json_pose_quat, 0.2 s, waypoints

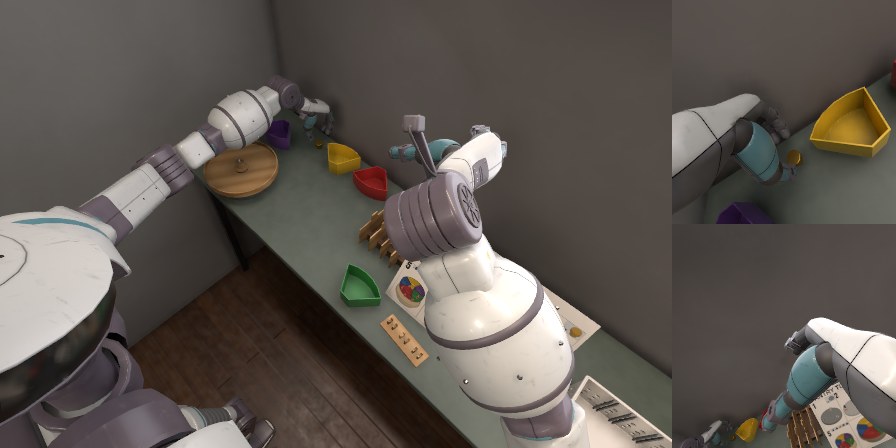R 610 -46 586, 41 74 -54, 88 -48 1, 119, tips 21 -14 152, 30 130 154, 6 130 154. L 852 561 73, 0 0 -100, -100 2 0, 48, tips 22 -24 153, 34 -92 155, 9 -92 154. Base. Camera 173 -271 1024, 39 42 -82, 73 -68 -1
{"right": {"position": [0.610, -0.046, 0.586], "rotation": [0.241, -0.753, -0.451, -0.414], "gripper": 0.119, "thumb": [0.021, -0.014, 0.152], "index": [0.030, 0.130, 0.154], "middle": [0.006, 0.130, 0.154]}, "left": {"position": [0.852, 0.561, 0.073], "rotation": [0.001, -0.699, 0.715, 0.001], "gripper": 0.048, "thumb": [0.022, -0.024, 0.153], "index": [0.034, -0.092, 0.155], "middle": [0.009, -0.092, 0.154]}, "base": [0.000, 0.000, 0.000]}

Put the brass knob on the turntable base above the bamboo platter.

{"right": {"position": [0.610, -0.045, 0.586], "middle": [0.006, 0.130, 0.155]}, "left": {"position": [0.852, 0.562, 0.069], "index": [0.033, -0.092, 0.155], "middle": [0.009, -0.093, 0.154]}}
